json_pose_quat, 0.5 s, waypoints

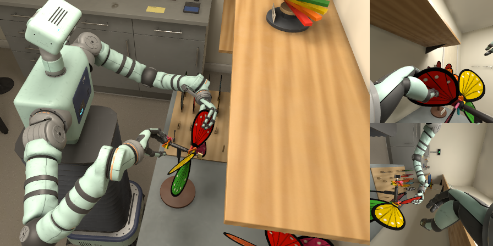R 416 -284 1281, 70 22 -67, -8 97 23, 26, tips 13 20 104, 20 59 106, 5 58 105. L 543 -81 1151, -26 -87 -43, -75 46 -47, 0, tips 12 -34 104, 20 -44 106, 5 -45 106. Base. Camera 480 -810 1994, -1 66 -75, 100 5 3
{"right": {"position": [0.416, -0.284, 1.281], "rotation": [0.384, 0.007, 0.915, 0.124], "gripper": 0.026, "thumb": [0.013, 0.020, 0.104], "index": [0.020, 0.059, 0.106], "middle": [0.005, 0.058, 0.105]}, "left": {"position": [0.543, -0.081, 1.151], "rotation": [0.325, 0.303, -0.789, 0.424], "gripper": 0.000, "thumb": [0.012, -0.034, 0.104], "index": [0.020, -0.044, 0.106], "middle": [0.005, -0.045, 0.106]}, "base": [0.000, 0.000, 0.000]}

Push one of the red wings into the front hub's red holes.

{"right": {"index": [0.020, 0.058, 0.105]}, "left": {"gripper": 0.014, "thumb": [0.013, -0.025, 0.104], "index": [0.020, -0.055, 0.105], "middle": [0.005, -0.055, 0.105]}}
